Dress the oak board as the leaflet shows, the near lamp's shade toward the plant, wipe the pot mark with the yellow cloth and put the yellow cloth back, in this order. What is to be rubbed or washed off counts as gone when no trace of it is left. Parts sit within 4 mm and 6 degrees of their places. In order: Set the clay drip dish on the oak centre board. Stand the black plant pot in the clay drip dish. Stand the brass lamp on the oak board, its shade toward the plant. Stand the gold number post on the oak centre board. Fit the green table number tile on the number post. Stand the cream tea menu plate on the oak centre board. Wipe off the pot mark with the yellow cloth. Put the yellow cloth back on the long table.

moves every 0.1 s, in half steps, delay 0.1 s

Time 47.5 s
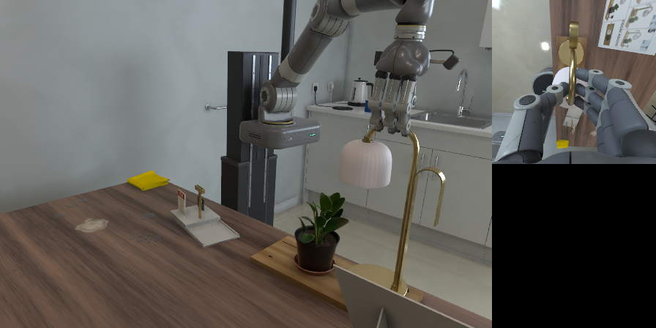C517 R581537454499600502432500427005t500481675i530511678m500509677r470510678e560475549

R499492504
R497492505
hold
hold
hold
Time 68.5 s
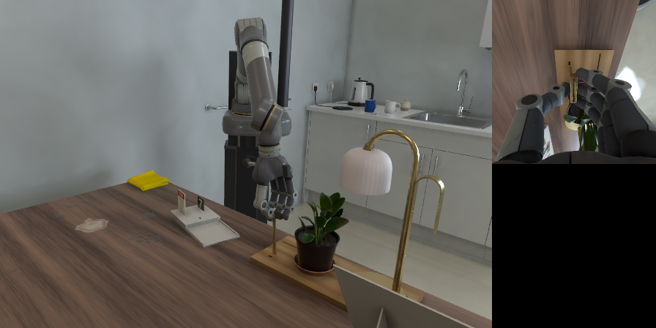C517 R521613499512599502570491571006t500484675i530511678m500513678r470513678e501488579

hold
hold
R499502502t500524488m500487495r500486494
R497506501
R497506501
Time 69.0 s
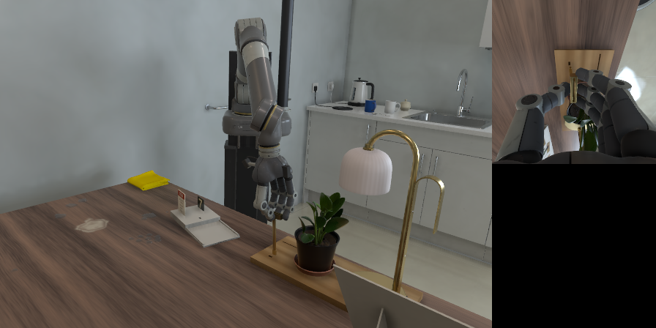C517 R521613499512599502570491571006t500484675i530511678m500513678r470513678e501489579

R497506501
R496506502498500499500
R496508502
R497506501
R500504500
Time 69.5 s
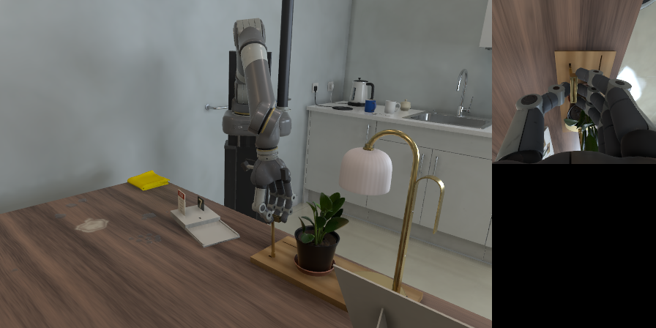C517 R520615500512599501570491571006t500484675i530511678m500513678r470513678e500489579

R500502500
R500504500
R500506500
R500500500
hold
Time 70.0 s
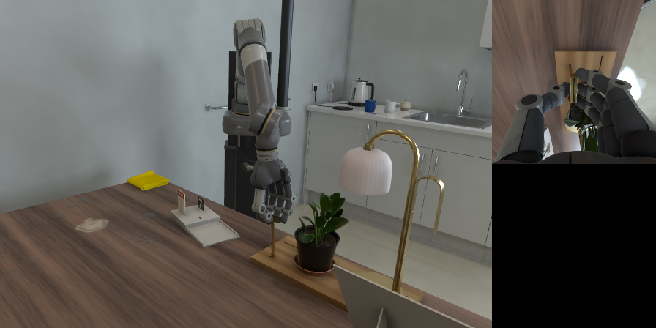C517 R520616500512599501570491571006t500484675i530511678m500513678r470513678e500490578

hold
hold
hold
hold
R503490499
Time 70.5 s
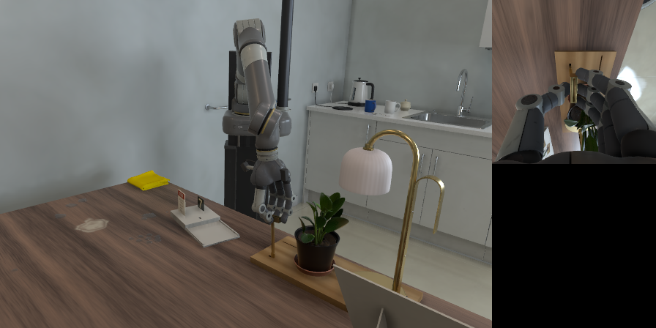C517 R520616500512599501570491571006t500484675i530511678m500513678r470513678e500489578

R503482499
R503484499
hold
R500498500
hold
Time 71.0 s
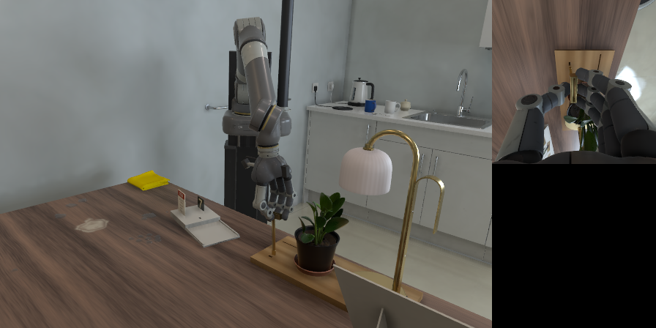C517 R521613499512599501570491571006t500484675i530511678m500513678r470513678e500488579

hold
R498500499
R497506501503502499500
R497508501
R497508501
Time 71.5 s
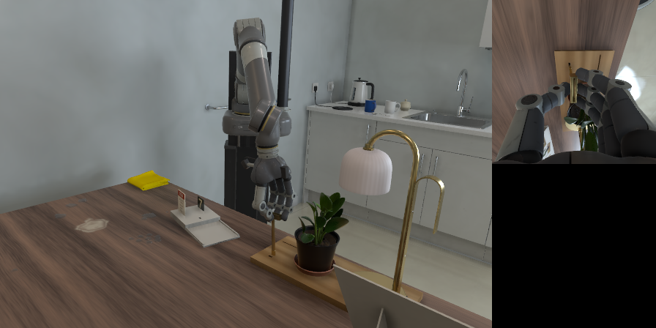C517 R520614500512599502571490570006t500484675i530511678m500513678r470513678e500489579

R497508501
R499506502
R500504500
R500504500
R500504500
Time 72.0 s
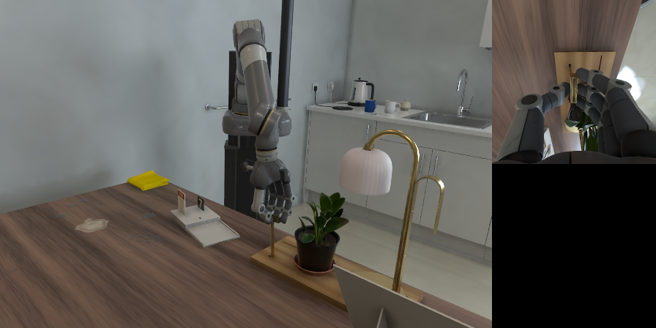C517 R520616500513599502571490570006t500484675i530511678m500513678r470513678e500490578

R500500500
hold
hold
hold
hold
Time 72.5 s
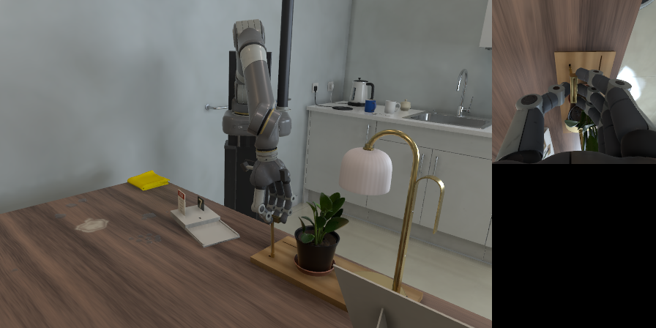C517 R520616500512599502571490570006t500484675i530511678m500513678r470513678e500490578

hold
R502488501
R503480502
R503484502
R502494501
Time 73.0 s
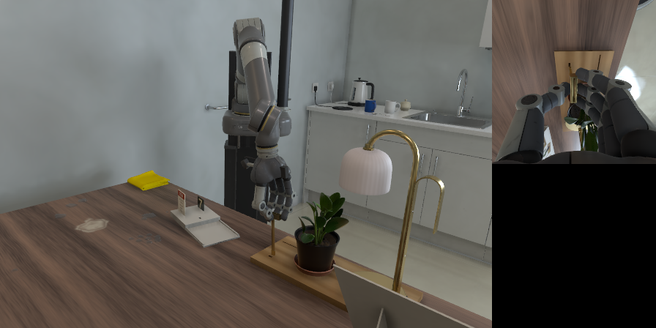C517 R520613500512599502571490570006t500484675i530511678m500513678r470513678e500489579

hold
hold
hold
R500500500501500503500
R501500498504500505500
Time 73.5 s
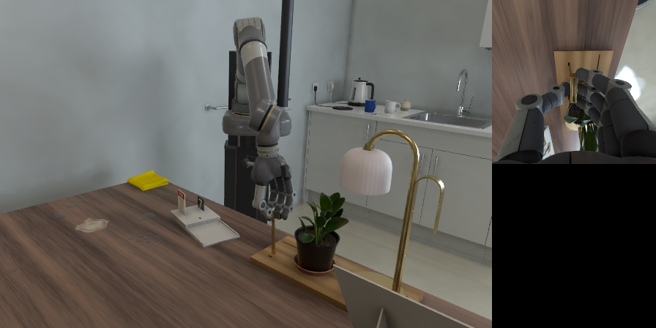C517 R521613500512599502571490570006t500484675i530511678m500513678r470513678e500488579

R502498497506500506500
R499500497503500507500
hold
hold
hold
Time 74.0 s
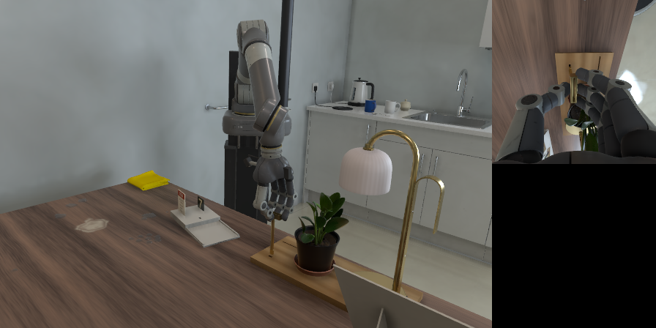C517 R521613499508600505571491570006t500484675i530511678m500513678r470513678e503490578

R500498500
hold
hold
hold
R500500500
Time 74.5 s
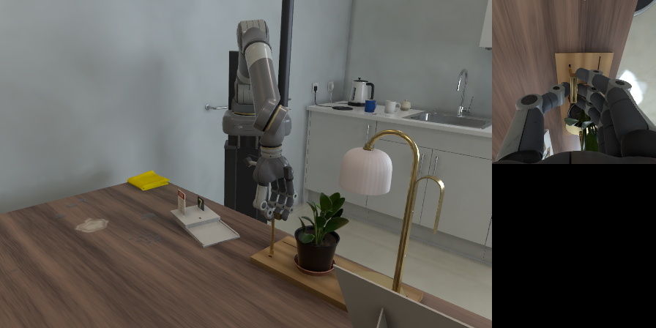C517 R521613499508600505571491570006t500484675i530511678m500513678r470513678e503490578

R500504500502500501500
R500506500
R500506500502498501500
R500506500
R502506501
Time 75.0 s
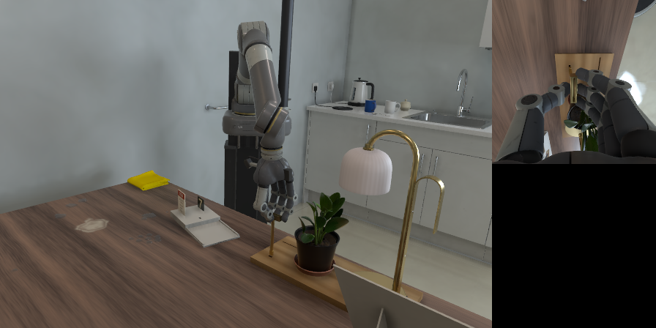C517 R521614499507600506571491570006t500484675i530511678m500513678r470513678e503491577

R501506503
R499504502
R500504500
R500504500t500523489i500485493m500486494r500485493
R500504500
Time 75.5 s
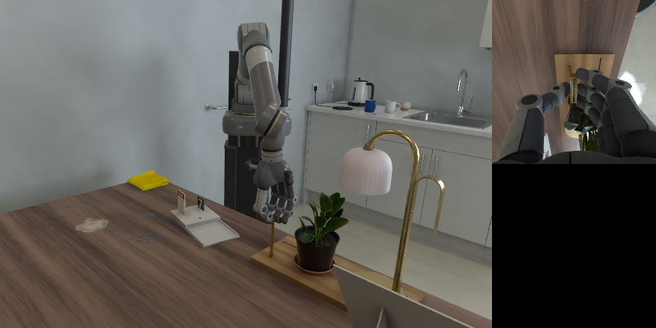C517 R521616499507600506571491570006t500484675i530511678m500513678r470513678e504492577

R500506500
R499510502
R500500500
hold
R500500500
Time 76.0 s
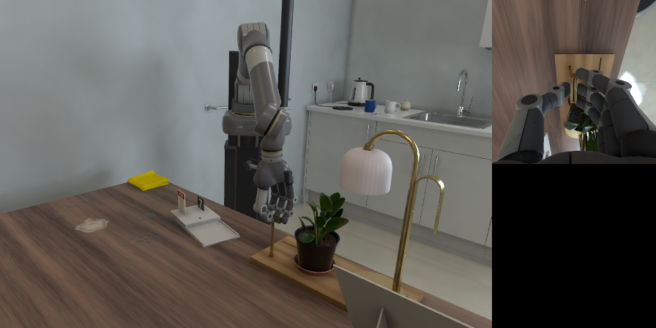C517 R521616499507600506571491570006t500483675i530511678m500513678r470513677e504492577

hold
hold
hold
R500490500
R500480500
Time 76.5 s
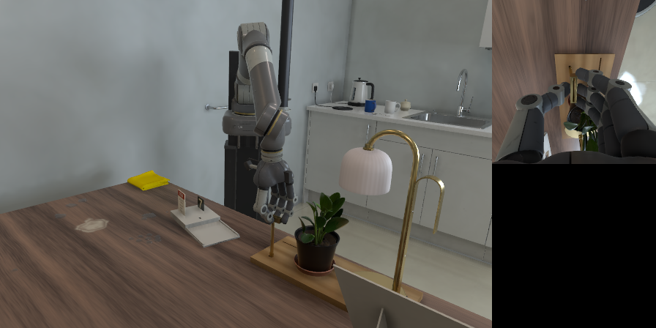C517 R521615499507600506571491570006t500483675i530511678m500513678r470513677e504492577

R500484500
R500494500
hold
hold
hold
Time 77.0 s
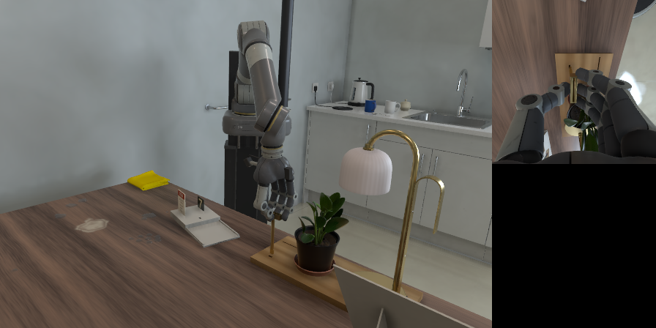C517 R521613499507600506571491570006t500483675i530511678m500513678r470513677e503491578

R500502500499500502500
R500506500
R499508502499498502500
R498508503
R499506502
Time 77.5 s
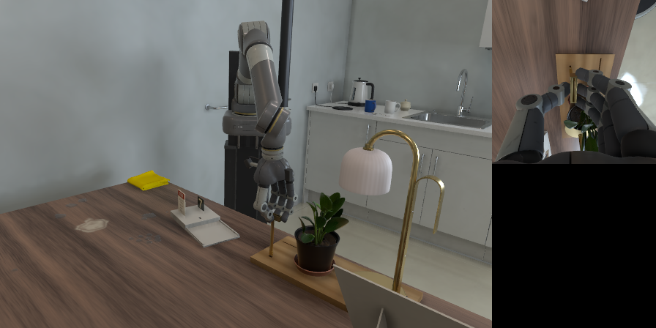C517 R521614500506600505570492571006t500483675i530511678m500513678r470513677e504491577

R500506500
R500504500
R500504500
R500504500
hold
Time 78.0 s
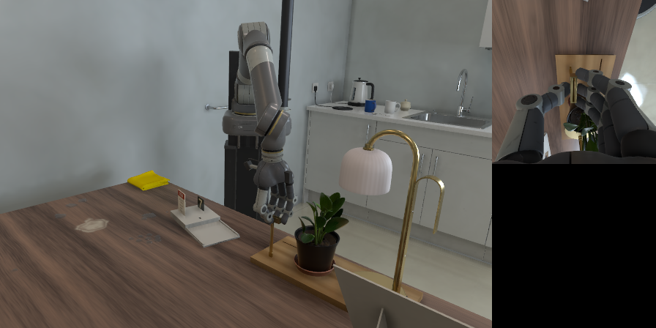C517 R521616500506600505570492571006t500483675i530511678m500513678r470513677e504492577

R500504500
R500508500
R500510500
R500510500
R500508500
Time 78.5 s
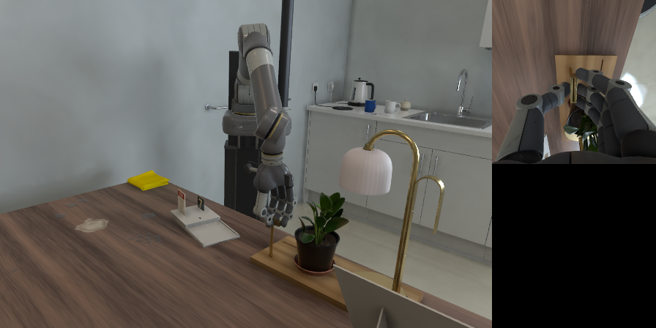C517 R521618500506600505570492571006t500483675i530511678m500513678r470513677e504493576

R500506500
hold
hold
R499504502t500512495i500493497m500493497r500493497
Rt500501500i500499500m500499500r500499500
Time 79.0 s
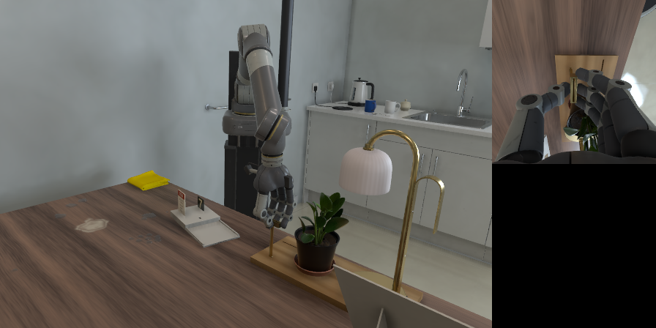C517 R521619499506600505570492571006t500483675i530511678m500513678r470513677e504494576

Rt500498500i500501500m500501500r500501500
Rt500497500i500503500m500503500r500503500
Rt500497500i500504500m500504500r500504500
Rt500493500i500511500m500509500r500508500
Ri500509500r500507500
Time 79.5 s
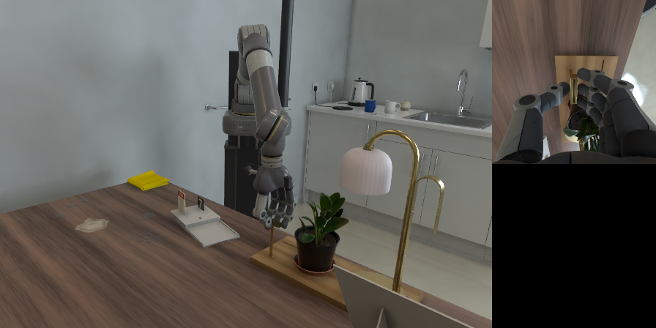C517 R520620500506600505570492571014t500480675i530515678m500516678r470517678e504494576

Rt500496500i500507500
hold
hold
hold
hold
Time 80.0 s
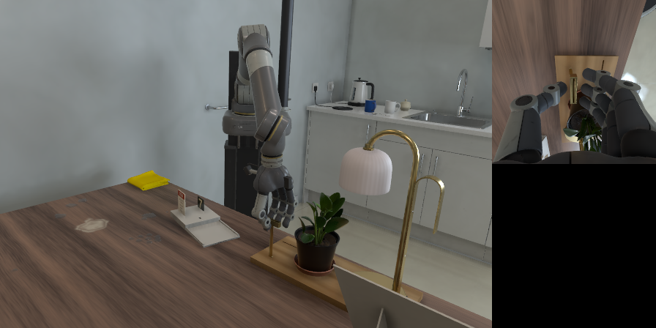C517 R520620500506600505570492571025t500475676i530523678m500523678r470523678e504494576

Rr500501500
hold
R500492500
R500474500
R497460505t500501500
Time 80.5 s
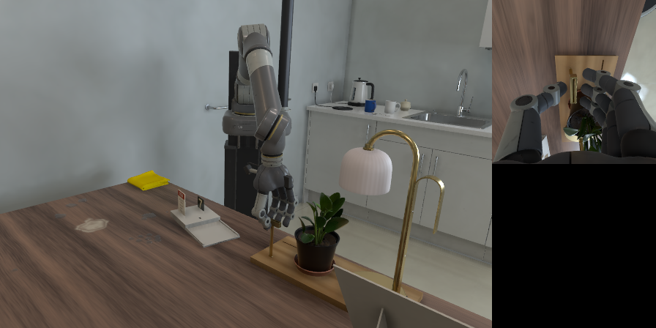C517 R520618500506600505570492571025t500475676i530523678m500523678r470524678e504493576

R488458516500502500500t500505498i500497499m500497499r500498499
R473466533t500501500i500498500m500499500r500499500
R454474556498504499500t500504499i500498500m500498500r500498500
R441484577498506499500t500512496i500493498m500494498r500494498
R434494588497506501500t500501501i500498500m500498500r500497500
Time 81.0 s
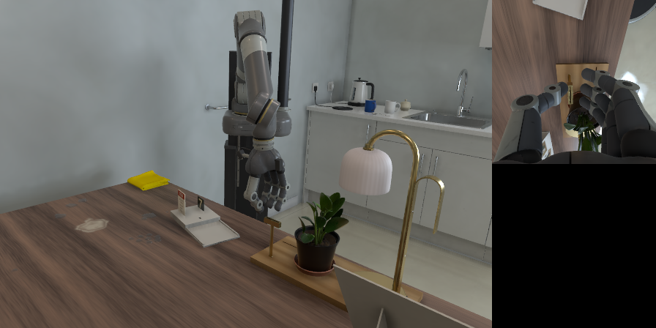C517 R513609509506600504572493569021t500478675i530521678m500521678r470522677e500482583

R433506593497506501500t500506498i500496499m500496499r500497499
R433516593500508500500t500495502i500502501m500502501r500502501
R433520593500508500500t500501500i500499500m500499500r500500501e479466539
R436522592501508503500t500496502i500502501m500501501e482470536
R438522593500508504500m500501501e478476536
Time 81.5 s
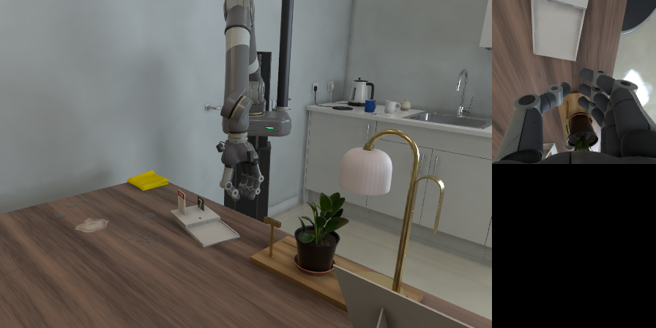C517 R494612535506600501577495564014t500481674i530518677m500519677r470520677e492469597

R436524592500506504500e476480532
R435524591501506503500e475484529
R435524591501508503500
R436526590500508504500
R436528590500506504500
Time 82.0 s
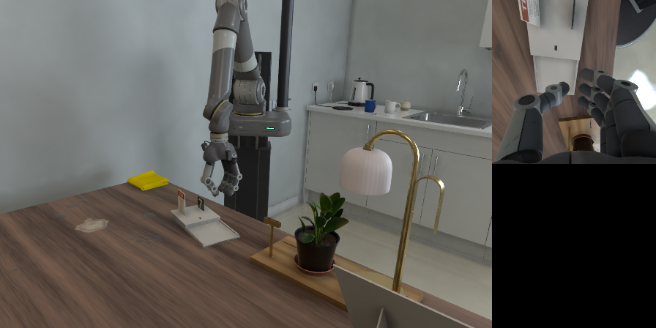C517 R477619560503600500581498559018t500479676i530520678m500520678r470519678e484463606

R435530587501506503500
R438530577502506504500
R449528565502504504500
R465522546
R475514529502502501500
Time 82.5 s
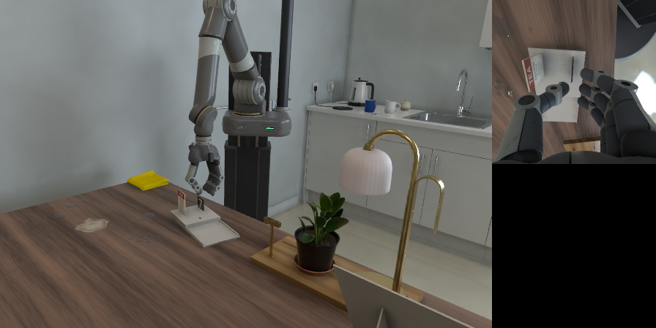C517 R461627581500600500584500555018t500479676i530520678m500520678r470519678e474464610

R487506513
hold
hold
hold
hold
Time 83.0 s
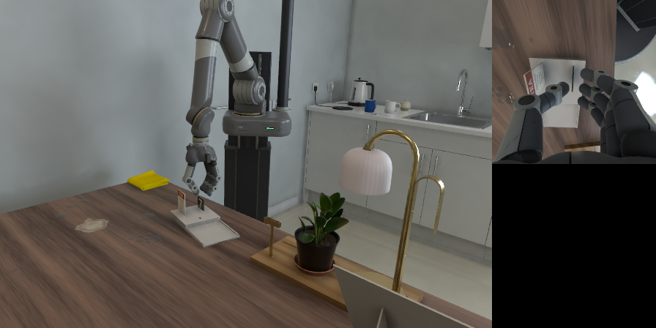C517 R458628583500600500584500554018t500479676i530520678m500520678r470519678e471465610

R501518498
R500534496t500502500i500497500m500497500r500497500
R500540496i500499500m500498500r500499500
R498534499i500497500m500497500r500498500
R499520502t500503500
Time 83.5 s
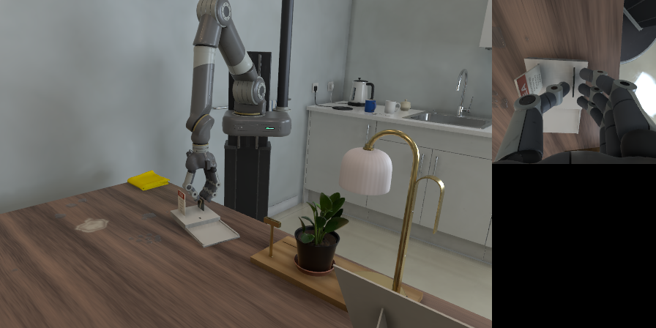C517 R458635583500600501584499554015t500480676i530518678m500518678r470518678e469469605

R500506500t500501500
Rt500503499m500498499r500499499
Rt500503500i500496500m500496500r500497500
Rt500504500i500495500m500495500r500496500
Ri500495500r500497501
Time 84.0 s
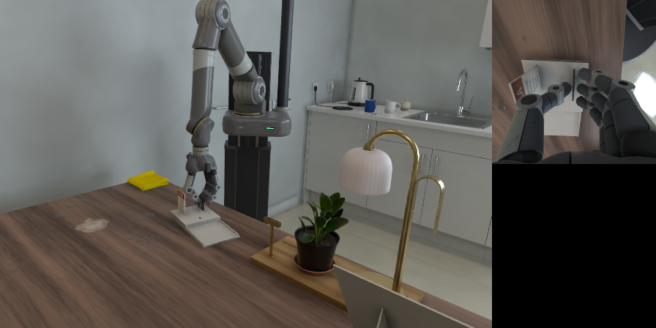C517 R458637583500600500584500554008t500483675i530515678m500515678r470516677e468472603

Rt500504500i500495500m500495500r500496500
Rt500504500i500495500m500495500r500496500
Ri500495500m500495500r500495500
Rt500499500m500500499r500496500
Rt500501499i500499499m500498499r500501500
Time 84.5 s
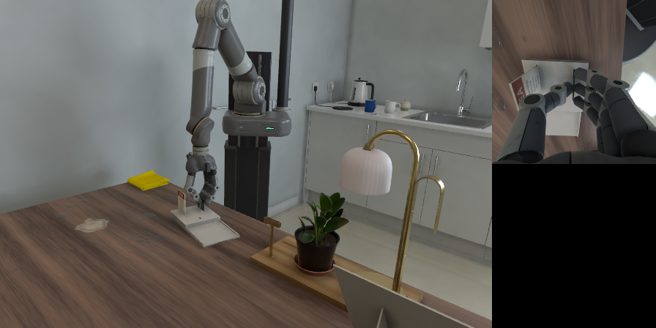C517 R458637583500600500584500554000t500486676i530509679m500510679r470510678e468471603

Rt500505498i500498498m500496498r500500499
Rt500510496i500496498m500495498r500498498
Rt500510496m500494498r500496498
Ri500495498r500497499
hold
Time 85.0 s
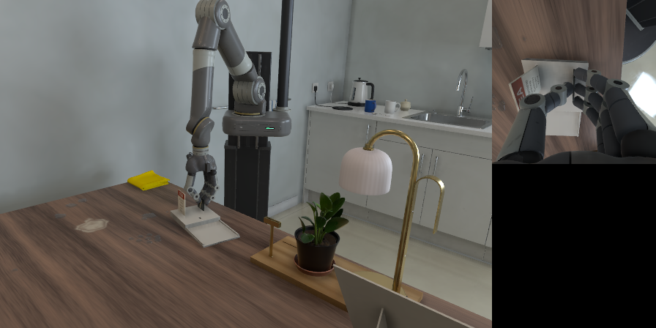C517 R458637583500600500584500554000t500488675i530509678m500510678r470509677e468472603

hold
R500486500
R500472500
R505464496
R513462487
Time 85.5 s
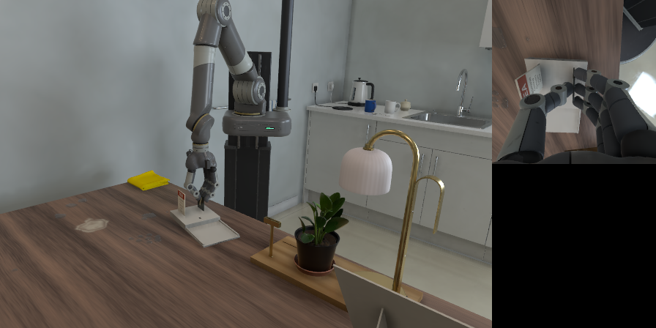C517 R458633583500600500584500554000t500488675i530508678m500510678r470509677e469469605

R530462467500498500500e538476511
R548462449501496498500e546480502
R559462435502494497500e546486498
R564462427502494497500
R568464424500494496500
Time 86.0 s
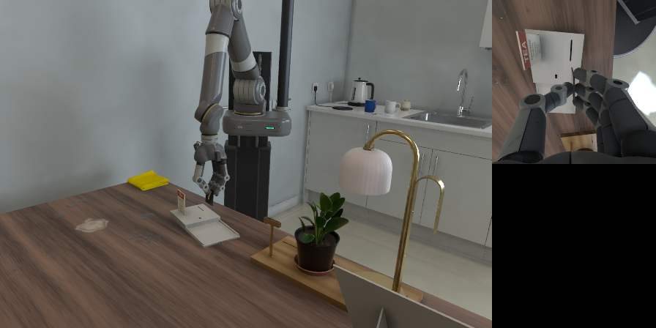C517 R470622570501600501582498557000t500488675i530508678m500510678r470509677e479463608

R567466426500494496500
R565466425502492497500
R565466425502492497500
R566466423500492496500
R566466423500492496500
